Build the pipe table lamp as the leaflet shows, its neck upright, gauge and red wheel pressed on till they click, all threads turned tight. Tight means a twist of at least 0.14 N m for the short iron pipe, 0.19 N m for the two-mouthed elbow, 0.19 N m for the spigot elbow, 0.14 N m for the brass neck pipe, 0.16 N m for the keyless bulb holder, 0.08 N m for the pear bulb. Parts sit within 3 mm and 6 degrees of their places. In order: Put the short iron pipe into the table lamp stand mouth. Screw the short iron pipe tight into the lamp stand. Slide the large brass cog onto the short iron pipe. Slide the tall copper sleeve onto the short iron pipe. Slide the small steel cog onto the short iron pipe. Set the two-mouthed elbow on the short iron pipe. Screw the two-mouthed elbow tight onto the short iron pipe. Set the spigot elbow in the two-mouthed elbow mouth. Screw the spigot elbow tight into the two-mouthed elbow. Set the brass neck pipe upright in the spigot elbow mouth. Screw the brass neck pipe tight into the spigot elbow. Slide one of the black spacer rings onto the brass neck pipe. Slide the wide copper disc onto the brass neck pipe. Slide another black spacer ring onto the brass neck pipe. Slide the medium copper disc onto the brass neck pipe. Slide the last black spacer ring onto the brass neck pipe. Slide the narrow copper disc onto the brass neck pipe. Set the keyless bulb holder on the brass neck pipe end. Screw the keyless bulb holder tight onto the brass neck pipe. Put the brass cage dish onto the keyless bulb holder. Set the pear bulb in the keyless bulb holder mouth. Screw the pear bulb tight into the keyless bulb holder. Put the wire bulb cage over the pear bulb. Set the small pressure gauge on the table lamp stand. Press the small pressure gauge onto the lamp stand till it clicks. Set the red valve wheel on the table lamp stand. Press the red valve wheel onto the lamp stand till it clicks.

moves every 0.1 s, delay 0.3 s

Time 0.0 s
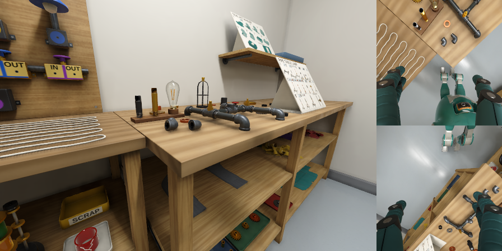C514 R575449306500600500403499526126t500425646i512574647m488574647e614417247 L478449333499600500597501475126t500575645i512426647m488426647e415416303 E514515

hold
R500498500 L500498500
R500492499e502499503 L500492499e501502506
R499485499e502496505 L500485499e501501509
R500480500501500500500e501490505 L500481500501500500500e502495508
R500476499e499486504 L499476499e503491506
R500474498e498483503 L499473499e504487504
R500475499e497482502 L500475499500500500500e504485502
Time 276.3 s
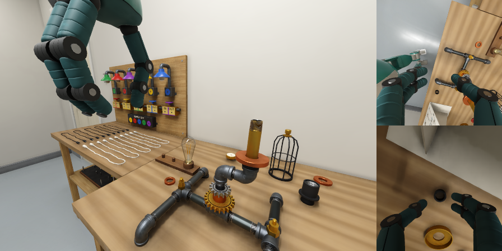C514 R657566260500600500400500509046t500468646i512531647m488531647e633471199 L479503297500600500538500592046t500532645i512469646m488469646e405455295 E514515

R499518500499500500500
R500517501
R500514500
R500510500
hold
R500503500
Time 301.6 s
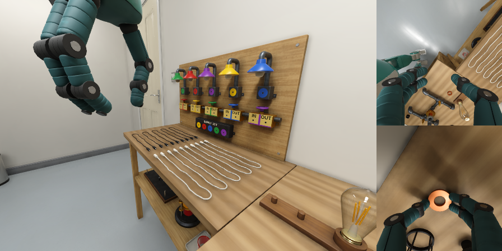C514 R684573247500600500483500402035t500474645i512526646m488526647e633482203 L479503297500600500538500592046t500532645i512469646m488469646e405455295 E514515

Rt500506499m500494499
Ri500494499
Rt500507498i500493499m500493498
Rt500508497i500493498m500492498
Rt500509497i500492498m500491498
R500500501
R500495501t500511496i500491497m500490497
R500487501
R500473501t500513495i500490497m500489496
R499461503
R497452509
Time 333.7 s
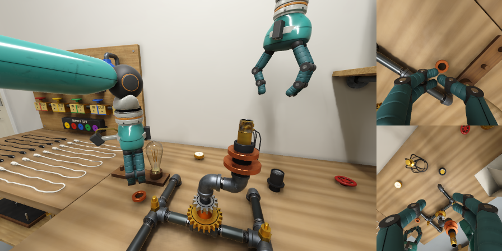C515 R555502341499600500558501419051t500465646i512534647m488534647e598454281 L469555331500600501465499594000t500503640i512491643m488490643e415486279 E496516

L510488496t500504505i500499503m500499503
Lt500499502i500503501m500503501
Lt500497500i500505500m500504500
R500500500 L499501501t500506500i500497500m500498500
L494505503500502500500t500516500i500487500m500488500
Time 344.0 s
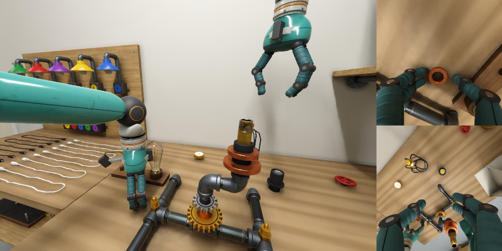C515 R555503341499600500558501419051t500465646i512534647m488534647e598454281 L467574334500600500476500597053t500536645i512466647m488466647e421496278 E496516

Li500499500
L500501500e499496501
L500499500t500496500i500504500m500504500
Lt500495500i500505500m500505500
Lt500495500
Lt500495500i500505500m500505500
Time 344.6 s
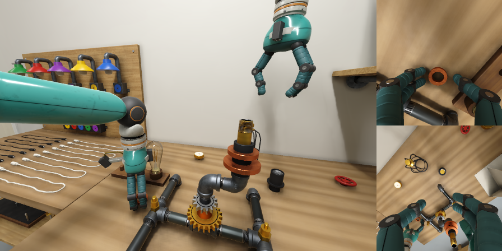C515 R555503341499600500558500419051t500465646i512534647m488534647e598455281 L467574334500600500476500597053t500536645i512466646m488466646e421496279 E496516

Lt500495500i500505500m500505500
Lt500495500m500505500
Lt500495500i500505500m500505500
Lt500495500i500504500m500505500
Lt500495500i500504500m500505500
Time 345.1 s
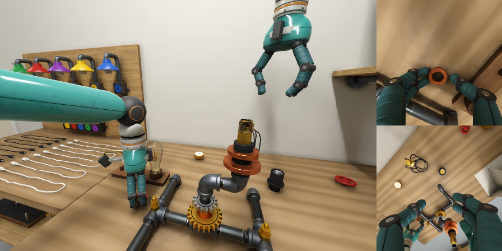C515 R555503341499600500558501419051t500465646i512534647m488534647e598454281 L467574334500600500475500597039t500529645i512472646m488472646e421495279 E496516

Lt500501500i500505500m500499500
Lt500498499i500501499m500502499
Lt500494498i500503499m500504499
Lt500492498m500505499
Li500503499
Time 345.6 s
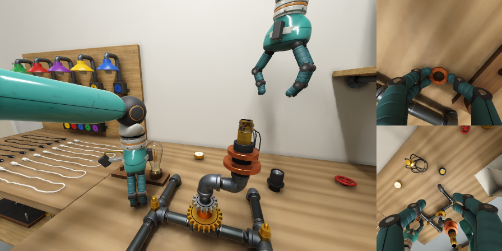C515 R555503341499600500558501419051t500465646i512534647m488534647e598454281 L467574334500600500475500597031t500525646i512478647m488476647e421495279 E496516

Li500504499m500505499
Lt500495499
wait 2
L500499500
L500497500
L500496500
L500496500t500496499i500503500m500504500
L500495500t500496499i500503500m500504500
L500495500t500495499i500504500m500504500
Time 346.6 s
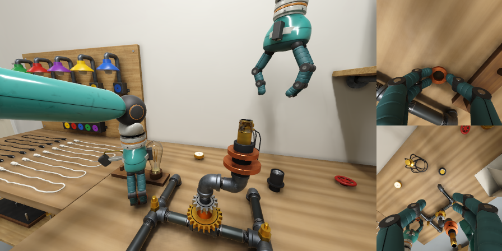C515 R555503341499600500558501419051t500465646i512534647m488534647e598455281 L467573334500600500475500597024t500520645i512479646m488479646e421494279 E496516

L500495500t500500502i500501501m500501501
L500495500t500499502i500502501m500503501
L500496500t500498502i500503501m500504501
L500498500t500495500i500504500m500505500
Lt500494500i500505500m500506500
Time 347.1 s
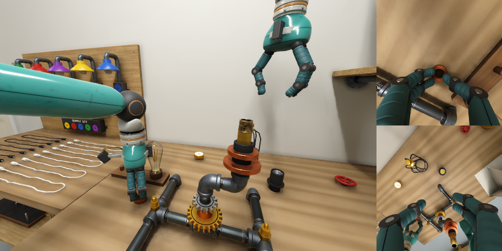C515 R555503341499600500558501419051t500465646i512534647m488534647e598454281 L467570334500600500475500597014t500515644i512484646m488484646e420493279 E496516

Lt500494500i500505500m500506500
Lt500495500i500505500m500506500
L500497501t500511500i500492500m500490500
L499490502t500521500i500483500m500480500
L498489503t500526500i500476500m500474500
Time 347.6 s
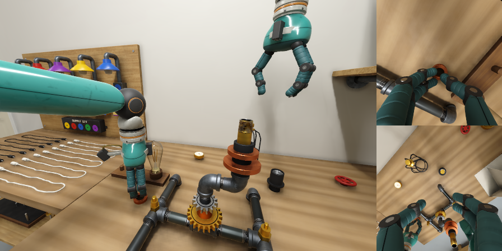C515 R555503341499600500558501419051t500465646i512534647m488534647e598454281 L467569334500600500475500597003t500509646i512489647m488490647e420493279 E496516

L498494503500501500500
Lm500490499
hold
hold
hold
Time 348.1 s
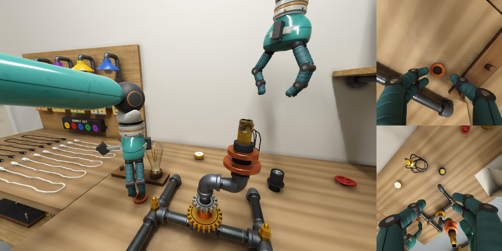C515 R555503341499600500558501419051t500465646i512534647m488534647e598454281 L466566335500600500476500597046t500532646i512469647m488469647e419491279 E496516

hold
L501508498
L502516497
L501517498
L500513500
L500510500
L500509500
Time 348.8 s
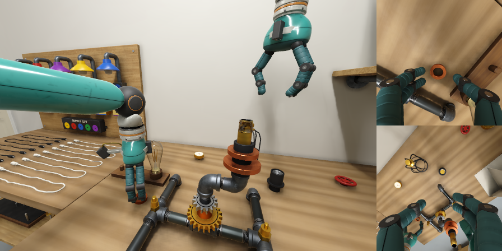C515 R555503341499600500558501419051t500465646i512534647m488534647e598454281 L467569334500600500476500597053t500535646i512465647m488466646e420493279 E496516

hold
hold
hold
L500499500498499499500
L500497501496500499500t500495499i500504500m500504500
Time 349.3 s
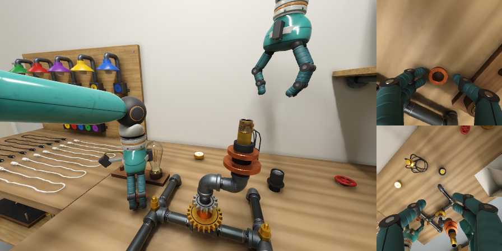C515 R555503341499600500558501419051t500465646i512534647m488534647e598454281 L467574335500600500476500597053t500535646i512465646m488466646e421496279 E496516

L500497501496500499500i500505500m500505500
Lt500495500i500505500
Lt500496500i500505500m500505500
Lt500496500i500505500m500505500
L500500500t500495500i500505500m500505500
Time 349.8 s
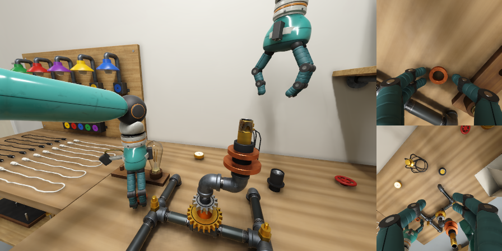C515 R555503341499600500558501419051t500465646i512534647m488534647e598454281 L467573335501600496476504597047t500532645i512468647m488468646e423495279 E496516

Lt500495500i500505500m500505500
Lt500496500i500505500m500504500
Lt500496500i500505500m500504500
Lt500496500i500505500m500504500
Lt500496500i500505500m500504500
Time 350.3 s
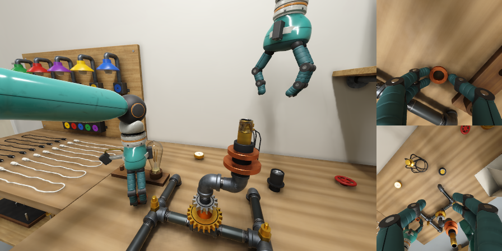C515 R555503341499600500558501419051t500465646i512534647m488534647e598454281 L467573335501600495476505597033t500526645i512475647m488475646e423495279 E496516

Lt500501500i500499500m500504500
Li500499500m500505500
Lm500505500
Lt500496499i500503499m500502499
Lt500492498i500505499m500502499
hold
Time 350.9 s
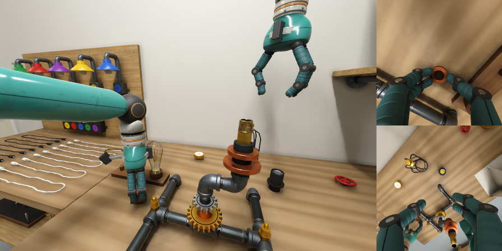C515 R555503341499600500558501419051t500465646i512534647m488534647e598455281 L467573335501600495476505597026t500523645i512479647m488481647e423495279 E496516

Lt500495499m500503499
Lt500496499i500504499m500504499
hold
Lt500497499i500505498m500505498
Lt500496499i500506498
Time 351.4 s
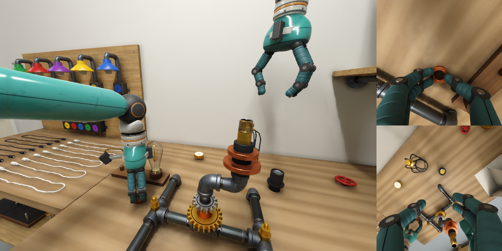C515 R555503341499600500558501419051t500465646i512534647m488534647e598455281 L467573335501600496476505597019t500518644i512481646m488482646e423495279 E496516

Lt500495499m500506498
Lt500494498i500507498m500507498
Lt500493498
L500501500t500492497i500508497m500508497
L500498500
L500494500
L500491500t500494498i500507498m500507498
L500490500t500495498i500505498m500505498
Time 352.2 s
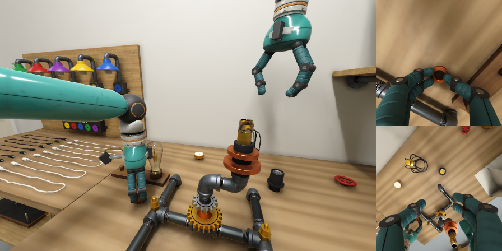C515 R555503341499600500558501419051t500465646i512534647m488534647e598455281 L467573335501600496476505597018t500517644i512481646m488482646e423495279 E496516

L499491500
L500491500
L500491500
L500492500
L500495500
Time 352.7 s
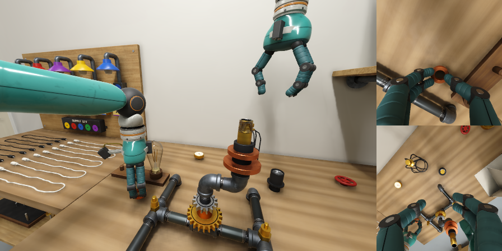C515 R555503341499600500558501419051t500465646i512534647m488534647e598454281 L467569334501600495476505597018t500518644i512483646m488483646e422493279 E496516

hold
hold
hold
L500492500500498500500
L501483500500496500500
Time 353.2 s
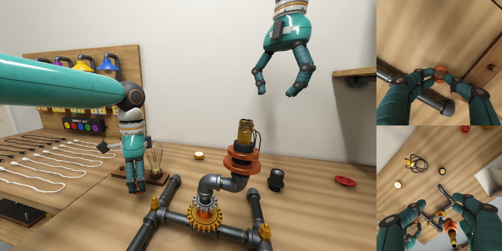C515 R555503341499600500558501419051t500465646i512534647m488534647e598454281 L467565334501600495476505597018t500518644i512483646m488483646e421492279 E496516

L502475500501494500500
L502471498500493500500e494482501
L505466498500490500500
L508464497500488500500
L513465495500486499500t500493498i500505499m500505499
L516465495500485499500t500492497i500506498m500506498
